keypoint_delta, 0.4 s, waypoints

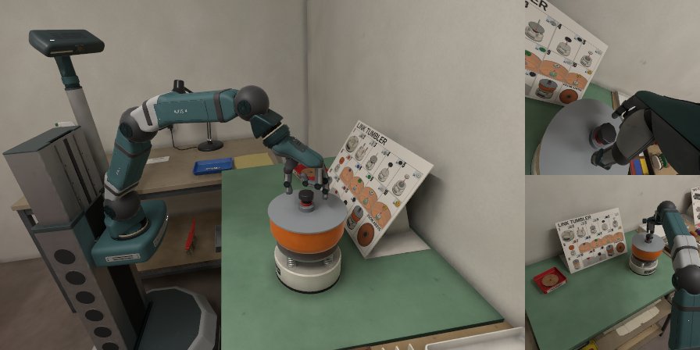R 76 337 582, 0 100 0, 91 0 -41, 47, tips 14 5 125, 15 90 126, 6 44 73. Camera 575, -4 44 90, 100 8 0

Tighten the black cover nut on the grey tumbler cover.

R499462500478500511523500491t501482499i500515497m500500500
